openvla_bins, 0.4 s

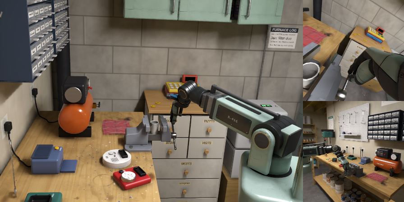R 110 98 1633, -18 92 34, -3 -35 93, 3, tips 15 36 125, 24 51 125, 7 56 126, -10 40 66. Camera 738, 5 -94 -33

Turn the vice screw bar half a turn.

128 129 129 128 128 128 0 128 134 126 127 126 127 127 124 127 128 128 127
